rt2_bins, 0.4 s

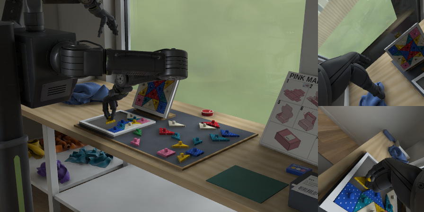R 353 -8 67, 0 0 -100, -2 100 0, 6, tips 12 28 104, 20 47 106, 5 46 105, -8 36 49, -18 35 44. L 529 209 364, 0 0 -100, -100 0 0, 81, tips 13 10 103, 18 -89 104, 3 -90 105, -11 -90 102, -24 -88 86. Base. Camera -681 -1322 624, 68 68 -29, 71 -71 0

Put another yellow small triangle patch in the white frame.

0 128 127 112 128 128 145 255 128 128 128 128 128 128 128 128 128 128 128 128 128 128 128 128 128 128 128 128 128 0 128 128 128 128 128 128 128 128 128 128 128 128 128 128 128 128 128 128
